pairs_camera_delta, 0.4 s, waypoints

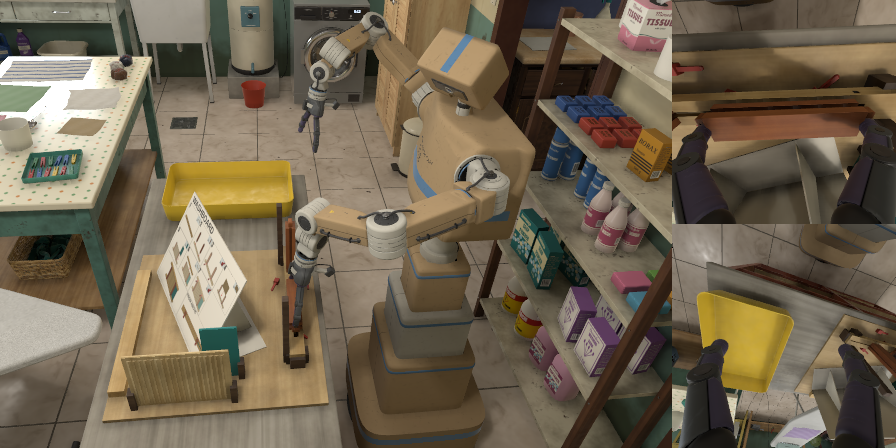R -95 -290 1817, -22 82 53, 37 57 -73, 126, tips 0 -74 146, 0 74 147. L -120 214 1500, -25 78 57, 12 61 -78, 126, tips 0 91 136, 0 -89 137. Base. Camera 1173, 4 -79 -61

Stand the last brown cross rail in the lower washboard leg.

R: position x=+0 y=-1 z=+0 rotation rx=-0.1 ry=+0.0 rz=+0.0 index index_x=+0 index_y=+0 index_z=+0 | L: position x=+1 y=+7 z=+5 rotation rx=+0.0 ry=+0.2 rz=+0.0 thumb thumb_x=+0 thumb_y=-23 thumb_z=+10 index index_x=+0 index_y=+36 index_z=+12
